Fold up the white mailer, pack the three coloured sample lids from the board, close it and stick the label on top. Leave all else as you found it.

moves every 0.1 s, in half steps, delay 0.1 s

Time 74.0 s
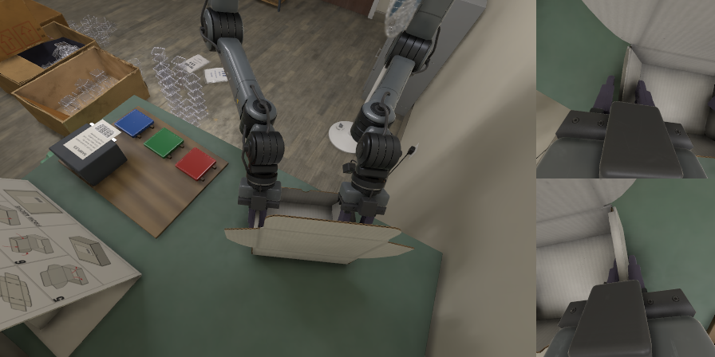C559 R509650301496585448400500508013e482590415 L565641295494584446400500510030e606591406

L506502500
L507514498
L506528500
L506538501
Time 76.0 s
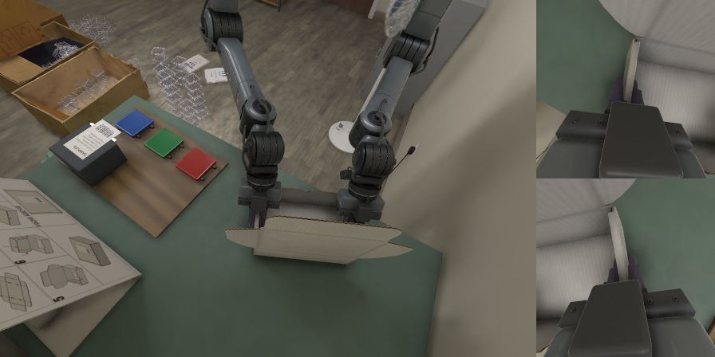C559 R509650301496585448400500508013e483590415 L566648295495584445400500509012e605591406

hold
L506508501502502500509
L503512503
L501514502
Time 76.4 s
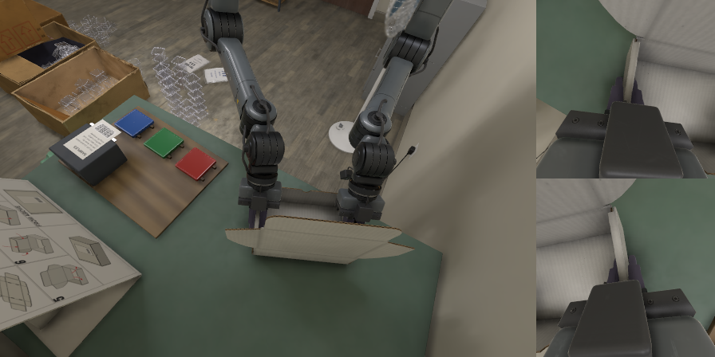C559 R509650301496586449400500509013e483590415 L566648295495584446400500509012e605591406

L501516504
L503522505500500500509
L502528507
L504532509500500500509
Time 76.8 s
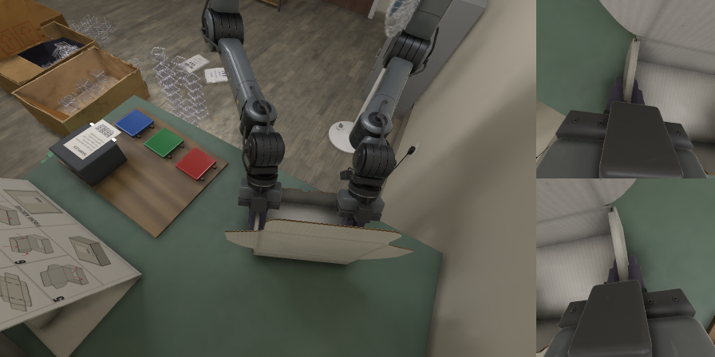C559 R509650301496586450400500509013e483590415 L566648295495584446400500509014e604590406

L504536509498502500500
L503540511
L503540511
L503540511
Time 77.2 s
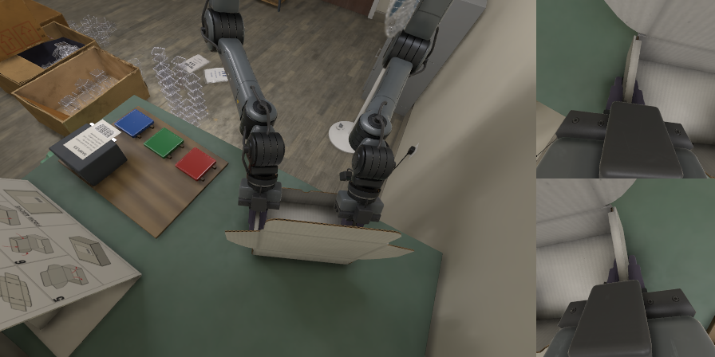C559 R509650301495586450400500509013e483590415 L566650295495585447400499509014e604590405

L503540511
hold
hold
hold
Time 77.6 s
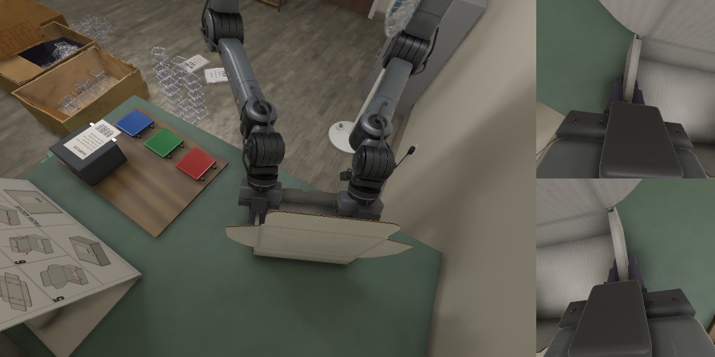C559 R509650301495586450400500509013e483590415 L566650295495585448400499509014e604590405

R500506502489500501517 L504524509492502500490
R500504502 L504512509
R498496501 L504510509
R500488502
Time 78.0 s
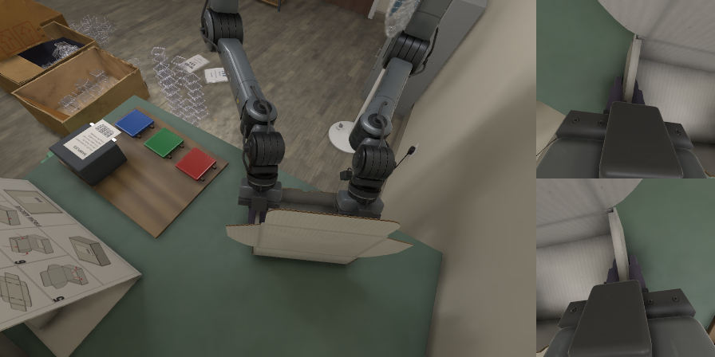C559 R508649301495585448400500509030e482590415 L566649295495585447400500509014e604591406

R499490504
hold
R500500502498500500500 L502514507496500499500
hold
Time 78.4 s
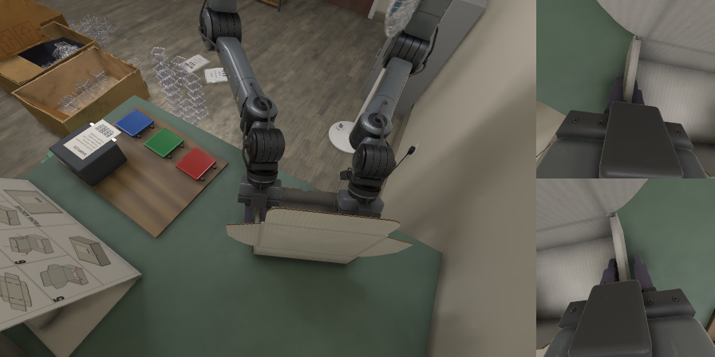C559 R508648301495584446400500509030e481590416 L566649295495585447400500509013e604591406

R501502504
R501502504
hold
hold
hold
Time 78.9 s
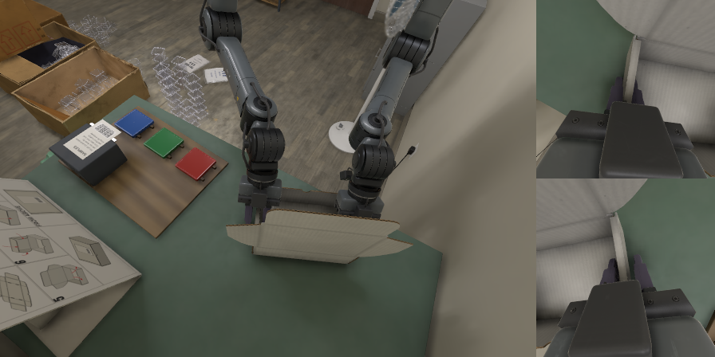C559 R508648301495584446400500509030e481590416 L566649295495585447400500509013e604591406

hold
R501504504
R500504506
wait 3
R505478505500500500514
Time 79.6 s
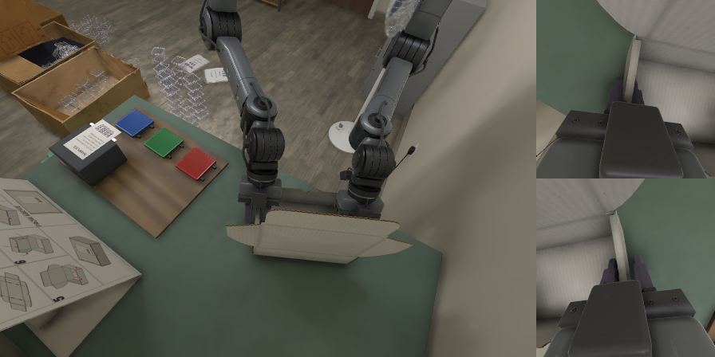C559 R508648302495584446400500509030e481590416 L566649295495585447400500509013e604591406

R510454511e485498502
R509448513
R508456510
R507476506
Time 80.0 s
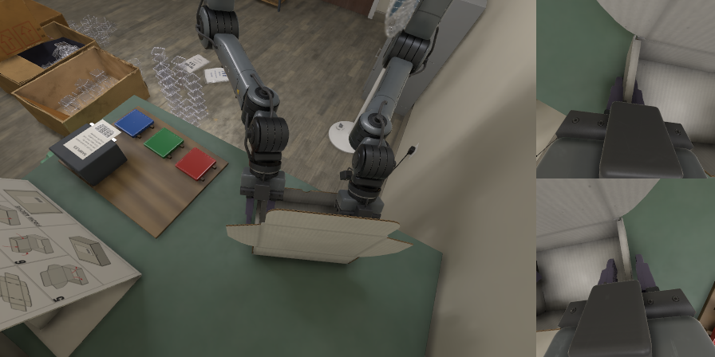C559 R510639303495584445400500509044e478590417 L566649295495585447400500509013e604590406

hold
R501500504
hold
hold
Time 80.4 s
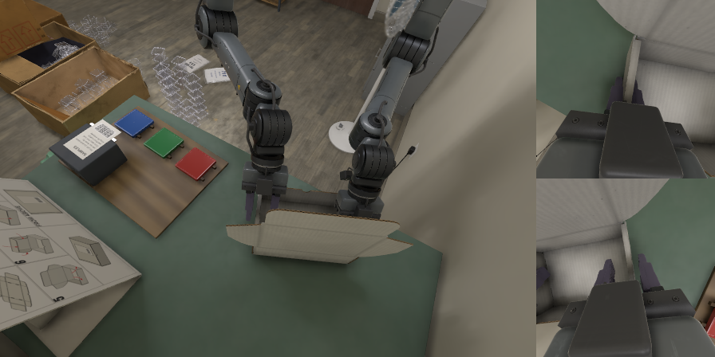C559 R511636304495584445400500509044e478590417 L566649295495585447400500509013e604590406

R500502502
hold
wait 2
R498504500503500513500
R495506495504500526500
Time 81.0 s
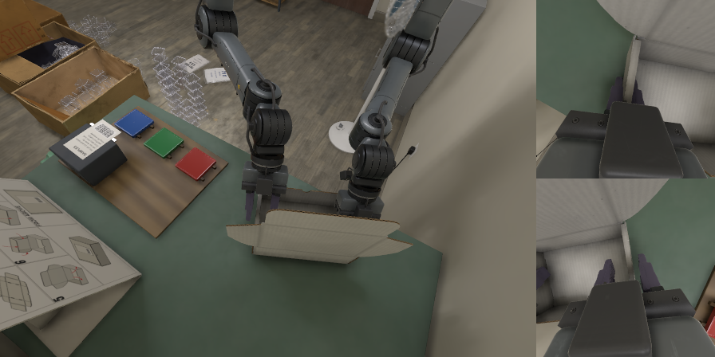C559 R510637303492584446400496509044e477589415 L566649295495585447400500509013e604590406

R492504492503500530500
R493504496503500530500
R493504496505500530500
R493504496505500528500
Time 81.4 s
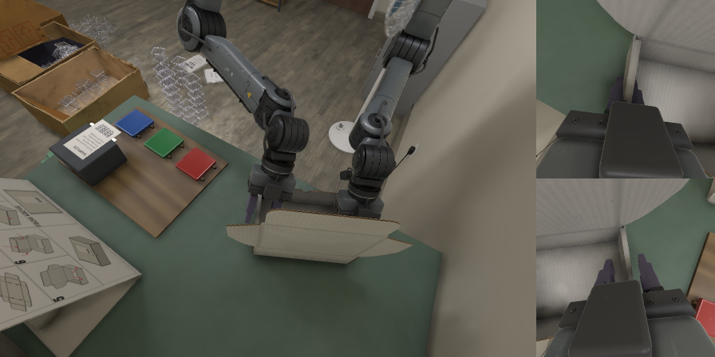C559 R509637301473581447404473508044e470583400 L566649295495585447400500509013e604590406

R494502499502500517500
R498502501500500506500
hold
R503502503500500500495
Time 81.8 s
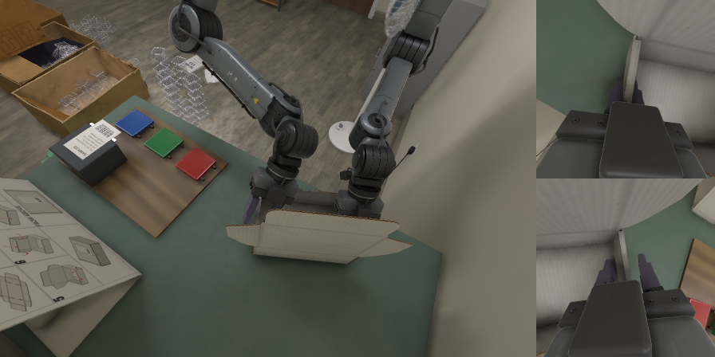C559 R508638301467579448406466508044e470581395 L566649295495585447400500509013e604590406

hold
hold
hold
R499500504500500500495
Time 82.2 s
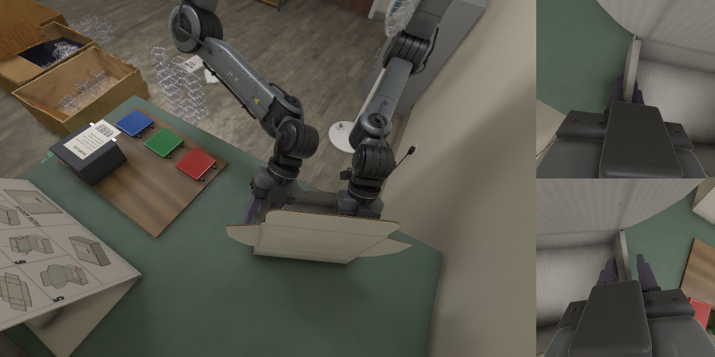C559 R508638301467579448406466508039e470580395 L566649295495585447400500509013e604590406

hold
R500502502500500500495
R501502502
R501500502502500500495
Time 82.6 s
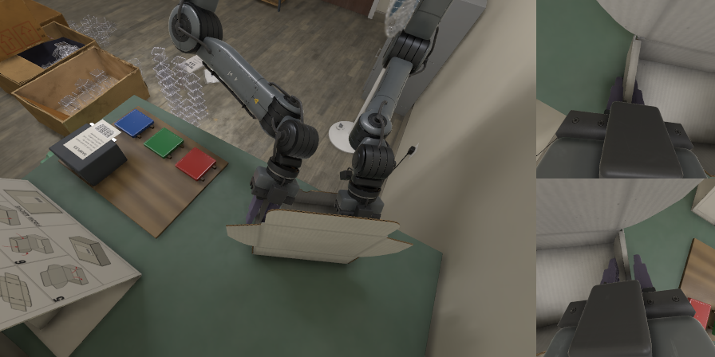C559 R508638301467578448406466508029e470580395 L566649295495585447400500509013e604590406

hold
R500502502500500500495
hold
R499502504500500500495
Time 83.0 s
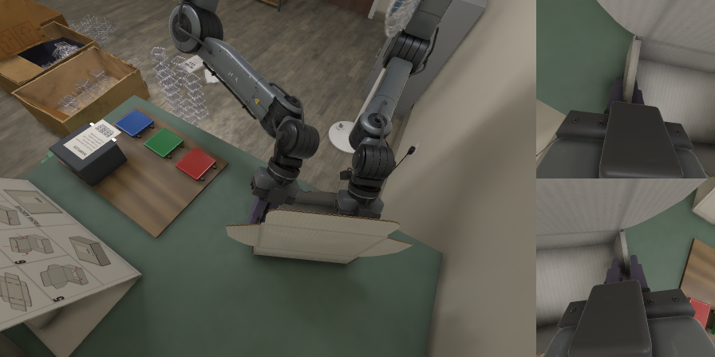C559 R508638301467579448406466508019e470580395 L566649295495585447400500509013e604590406

hold
R497500503500500500495
hold
R497502503500500500495
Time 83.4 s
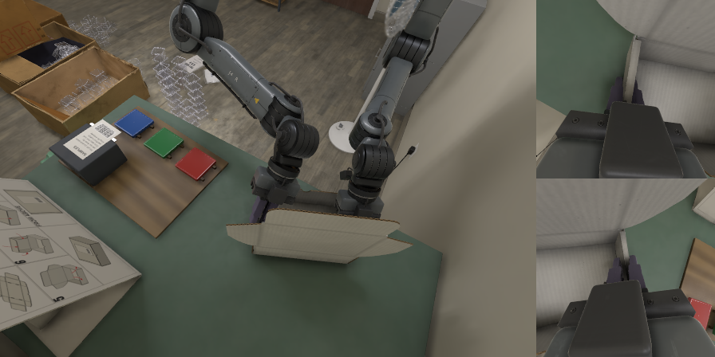C559 R508637301467579448406466508015e470581396 L566649295495585447400500509013e604590406

hold
hold
R499502504500500492505
R499502504499500481500
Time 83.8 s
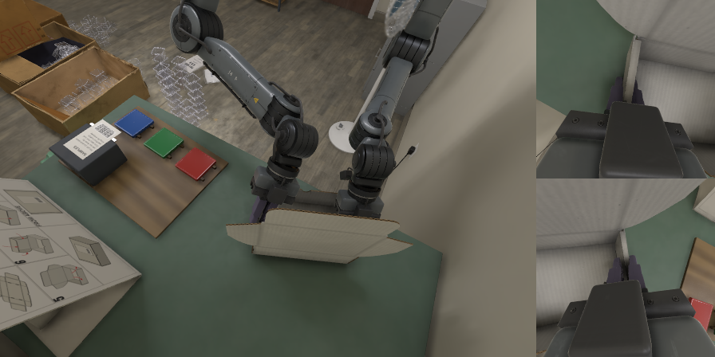C559 R509637301470580448405470509014e470582398 L566649295495585448400500509013e604590406

R497502503498500477505
R498500501498500475505
R497500503498500475505
R499500504497500479505
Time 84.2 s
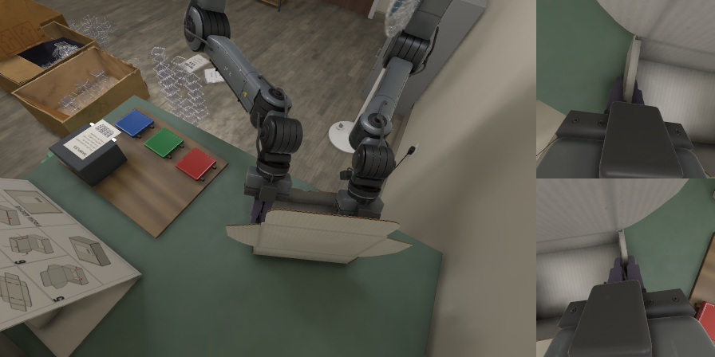C559 R508637301487584447401490509011e475588410 L566649295495585447400500509013e604590406

R497500503499500489505
R498500501499500498505
R498500501500500500505
hold
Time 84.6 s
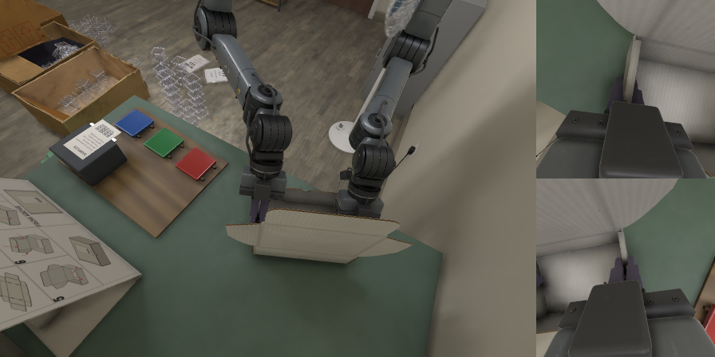C559 R508637301492584446400496509009e478589414 L566649295495585447400500509013e604590406

hold
R500500502498500491492
R498500501497500479500
R497498503497500472500
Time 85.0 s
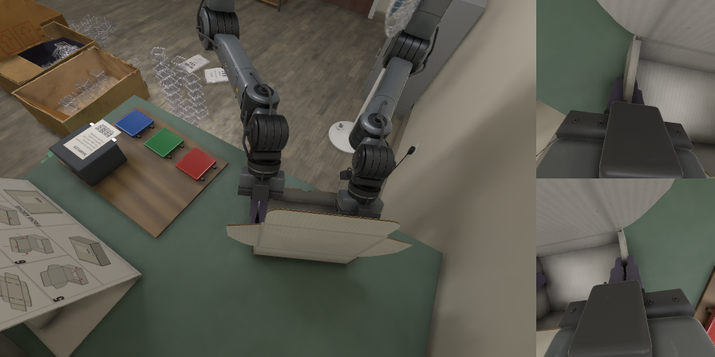C559 R508637301498584445400503508009e482590417 L566649295495585447400500509013e604590406

R498498501498500468500
R498498501496502466500
R495496503496502468500
R495496503497502470500
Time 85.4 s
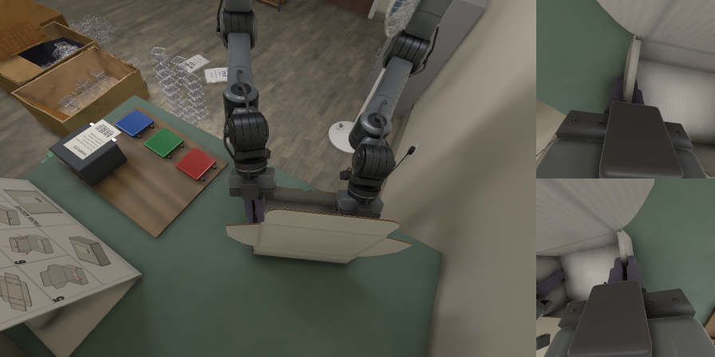C559 R508637301516581444403525507012e495591422 L566649295495585447400500509013e604590406

R496498501497502472500
R498498501499502481500
hold
hold
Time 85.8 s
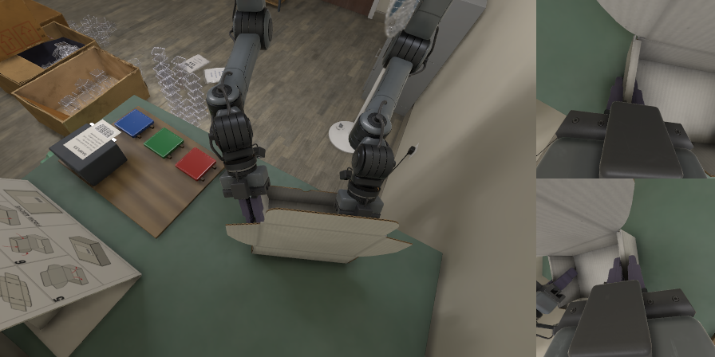C559 R508637301526578443407536507014e502591421 L566649295495585448400500509013e604590406

R500500502500500500500
hold
hold
hold
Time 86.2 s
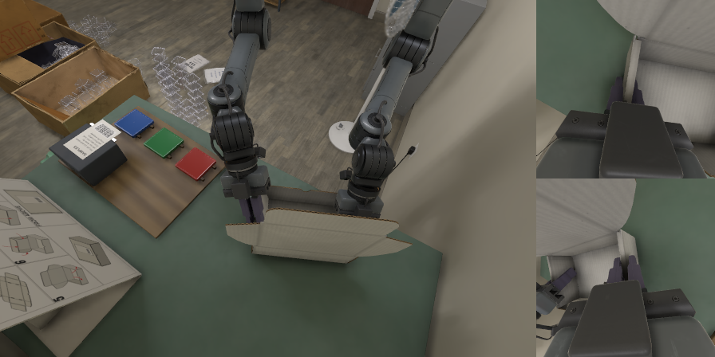C559 R508637301525579443406535507013e501591421 L566649295495585448400500509013e604590406

R500500502501500496515
hold
hold
hold
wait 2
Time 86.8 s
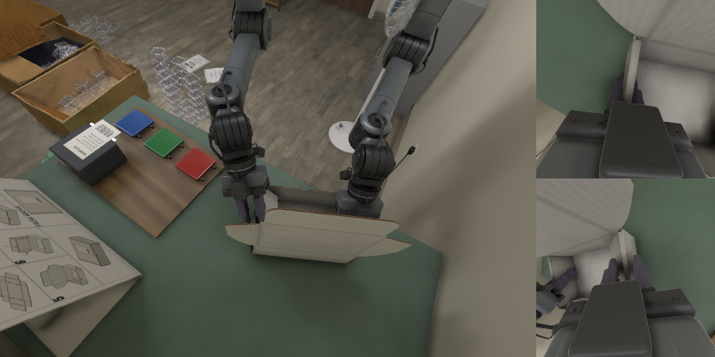C559 R508637301525578443407536507029e502591421 L566649295495585448400500509013e604590406

R501504502500500500500
R501506502500502508500
R501510502503502521500
R501516502504500532500
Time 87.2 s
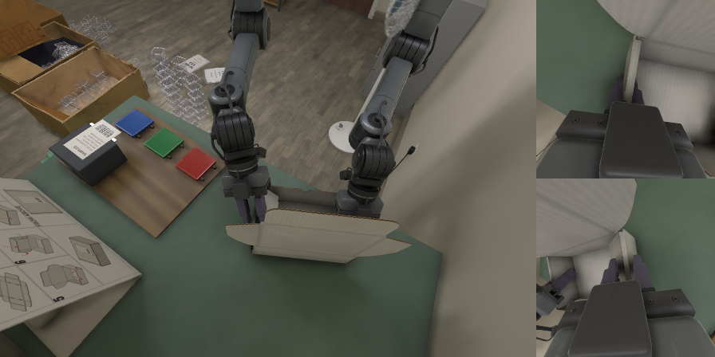C559 R508637301519580444405529508029e498591422 L566649295495585448400500509013e604590406

R499518504504500534500
R501524504504500534500
R501532504504500532500
R499538504503500521500
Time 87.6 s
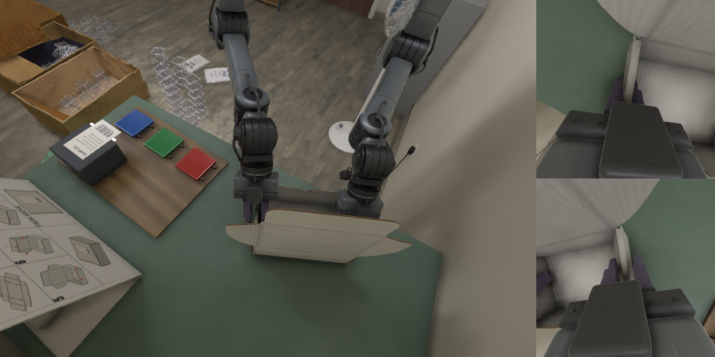C559 R508642301499584446400504509029e484591418 L566649296495585448400500509013e604590406

R499540504500500508500
R501526504
R501510504
hold
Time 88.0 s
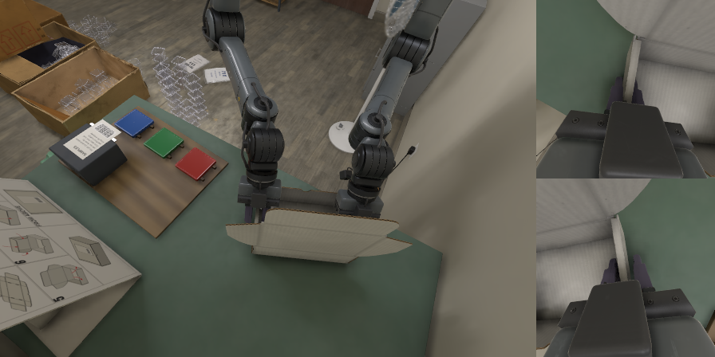C559 R508648301496584445400500509029e483590417 L566649296495585448400500509013e604590406

R500502502500500500472
hold
hold
hold
hold
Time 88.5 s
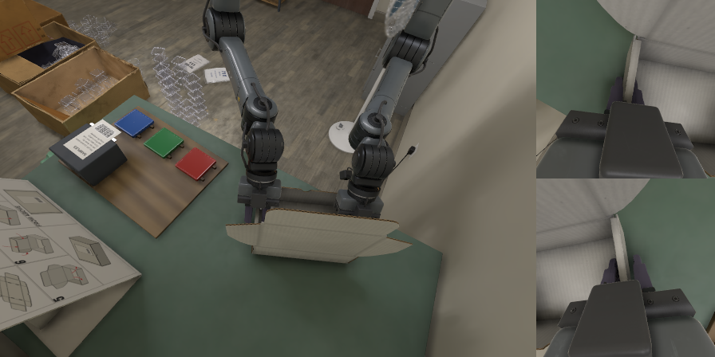C559 R509648301496584445400500508019e483590417 L566649296495585447400500509013e604590406

hold
hold
R493500502
R489500503
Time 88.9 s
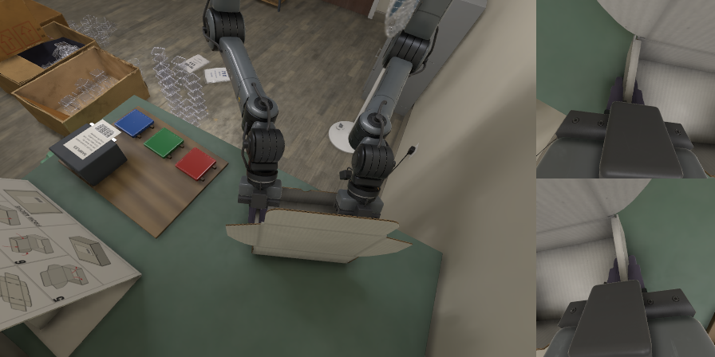C559 R508648301495584445400500509013e483590417 L566649296495585447400500509013e604590406

R487500503
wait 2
R491504502500500500509
R496508501
R496512501
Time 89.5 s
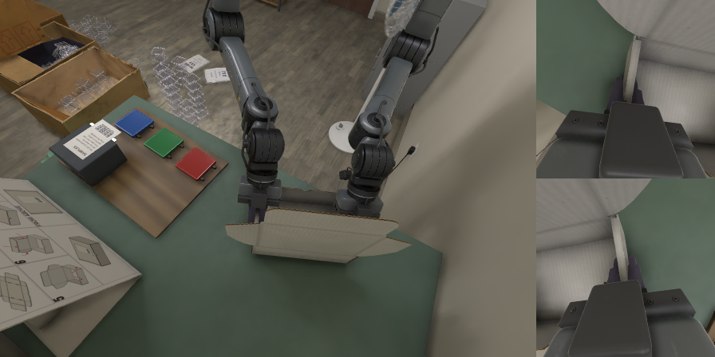C559 R508648301495584445400500509013e483590417 L565649296495585448400500509013e604590406

R498516501
R497520505502500500509 L505512505
R496526507
R496530507500500500500
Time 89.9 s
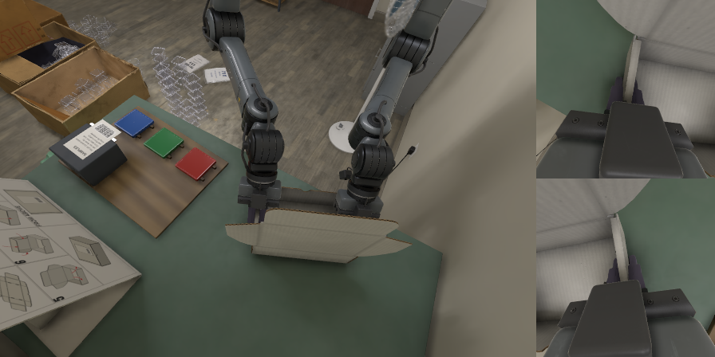C559 R508649301495584446400500509015e484590416 L565649296495585448400500509013e604590406

R496534509
R496538509
R495542511
hold
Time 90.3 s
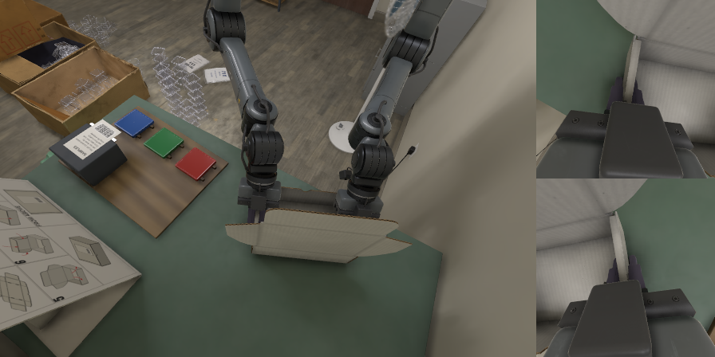C559 R508650301496585447400500509015e484590416 L565649296495585448400500509013e604590406

hold
R496540509
hold
hold
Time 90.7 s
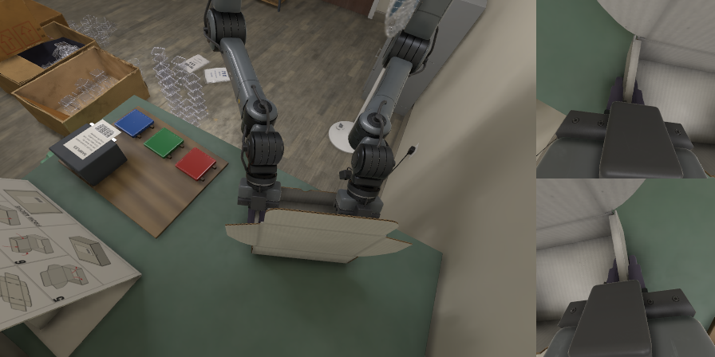C559 R508650301496585448400500509014e484590416 L565649296495585448400500509013e604590406

hold
R501502504500500500500
hold
R501502502
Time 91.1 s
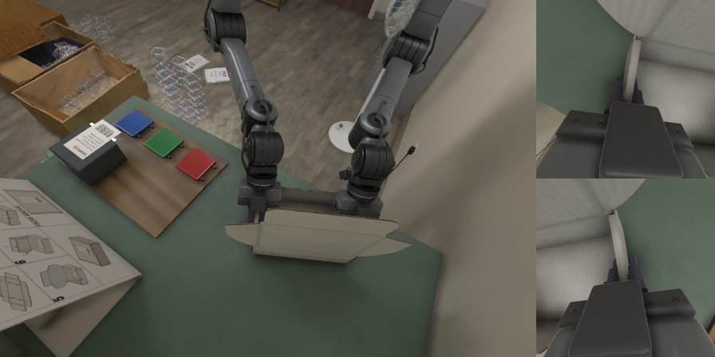C559 R508649302496586449400500509014e484590416 L566649296495585447400500509013e604591406

hold
R501502504500500500500
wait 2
R501502502
hold
R501502502500500500526
hold
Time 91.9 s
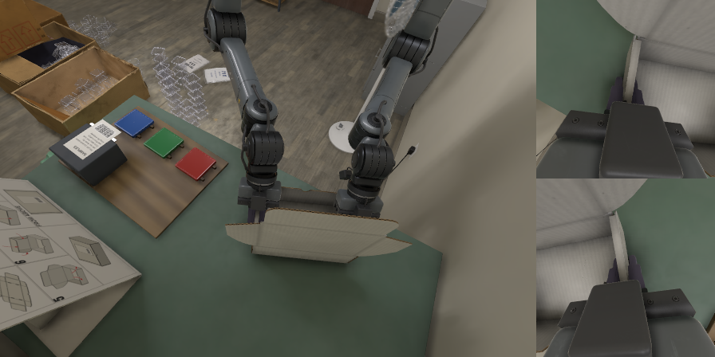C559 R508649302496586448400500509014e484590416 L565649296495585447400500509013e604591406

hold
hold
hold
hold
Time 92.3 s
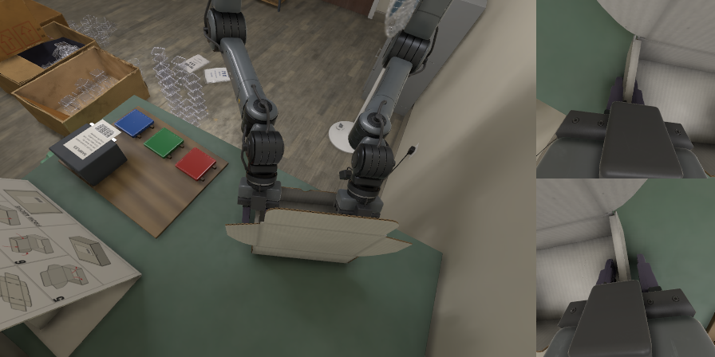C559 R508649301496586448400500509040e484590416 L566649296495585447400500509013e604590406

R499498510496502499500
R497490526498508500500
R498468539502512499500 L505510505
R502434542507516498500
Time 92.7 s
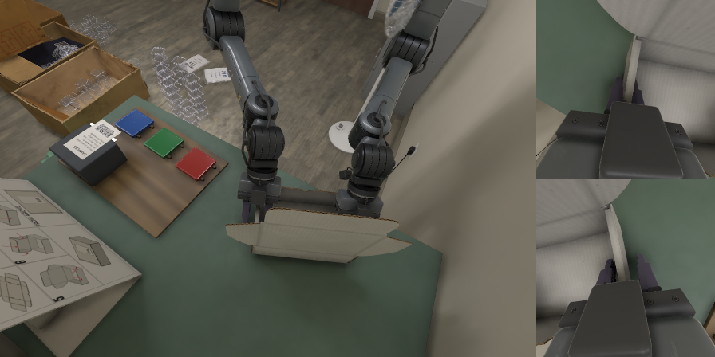C559 R508646306494585448401501514040e483591420 L566649296495585447400500509013e604591406

R496418548511520497540
R483416558514522495540
R463434565514522495540
R439462571514520495540
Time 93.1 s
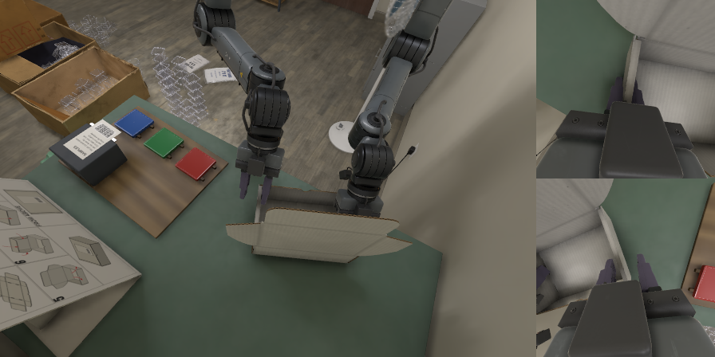C559 R504629318489590457404502529053e474590422 L566649296495585447400500509013e604591406

R422484573514520495540
R415496573513520497527
R414504571511520497500
R412512569511520497500
